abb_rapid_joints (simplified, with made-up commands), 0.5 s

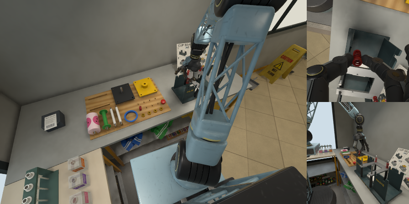R joints 30 24 2 111 -1 45 -42, 583 -288 245, 0 0 -100, 97 24 0, 13, tips 0 -20 175, 30 100 174, 0 16 178, -30 96 176. Torso joints 545. Base. Head -19 53. Camera 10 179 888, 57 -20 -80, -33 -94 0
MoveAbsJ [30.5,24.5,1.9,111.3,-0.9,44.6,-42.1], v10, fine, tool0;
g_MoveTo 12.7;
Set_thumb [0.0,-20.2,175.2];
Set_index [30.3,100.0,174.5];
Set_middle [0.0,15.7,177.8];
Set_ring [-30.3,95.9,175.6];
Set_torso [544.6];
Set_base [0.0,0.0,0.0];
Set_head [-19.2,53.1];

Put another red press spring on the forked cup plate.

MoveAbsJ [37.5,27.6,-0.6,100.0,0.0,52.7,-47.6], v300, fine, tool0;
g_MoveTo 0.0;
Set_thumb [0.0,-7.8,170.5];
Set_index [30.3,100.5,174.2];
Set_middle [0.0,-4.2,169.6];
Set_ring [-30.3,95.5,175.8];
